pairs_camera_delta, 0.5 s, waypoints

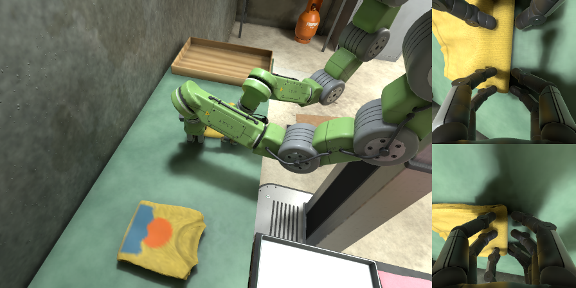R 45 -33 860, -29 50 81, -11 83 -55, 24, tips 18 -20 147, 18 20 147, -18 20 146, -18 -20 146. L -62 -43 867, 3 29 96, -12 95 -29, 23, tips 18 20 147, 18 -19 147, -18 -20 146, -18 19 146. Base. Camera 1455, 7 -65 -76

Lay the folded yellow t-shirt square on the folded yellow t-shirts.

R: position x=+0 y=+0 z=+5 grip=-24 thumb thumb_x=+0 thumb_y=+10 thumb_z=+0 index index_x=+0 index_y=-9 index_z=+0 middle middle_x=+0 middle_y=-9 middle_z=+0 ring ring_x=+0 ring_y=+8 ring_z=+0 | L: position x=+1 y=-2 z=+2 rotation rx=+0.0 ry=+0.1 rz=+0.0 grip=-18 thumb thumb_x=+0 thumb_y=-10 thumb_z=+0 index index_x=+0 index_y=+9 index_z=+0 middle middle_x=+0 middle_y=+7 middle_z=+0 ring ring_x=+0 ring_y=-9 ring_z=+0 | base forward=+0 left=+0 turn_left=+0.0
